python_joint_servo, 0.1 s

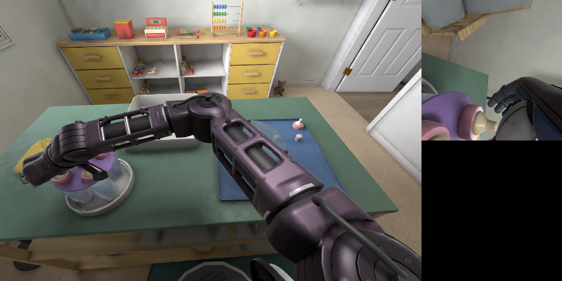R joints 87 2 -93 87 61 -35 -23, 505 244 165, 64 23 -74, -31 95 3, 51, tips 13 7 105, 18 71 106, 3 71 105, -11 71 102, -23 72 91. Torso joints 588. Base. Head -24 47. Camera 125 -33 545, 62 -27 -73, -40 -92 0
arm.servo_j([1.521, 0.032, -1.625, 1.510, 1.073, -0.617, -0.408])
arm.gripper.move(0.051)
arm.move_thumb(0.013, 0.007, 0.105)
arm.move_index(0.018, 0.071, 0.106)
arm.move_middle(0.003, 0.071, 0.105)
arm.move_ring(-0.011, 0.071, 0.102)
arm.move_little(-0.023, 0.072, 0.091)
torso.move(0.588)
base.move(0.000, 0.000, 0.000)
head.move(-0.413, 0.822)

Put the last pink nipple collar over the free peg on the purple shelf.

arm.servo_j([1.590, 0.054, -1.583, 1.544, 1.127, -0.675, -0.390])
arm.move_index(0.018, 0.071, 0.105)
arm.move_ring(-0.011, 0.072, 0.102)
arm.move_little(-0.023, 0.073, 0.091)
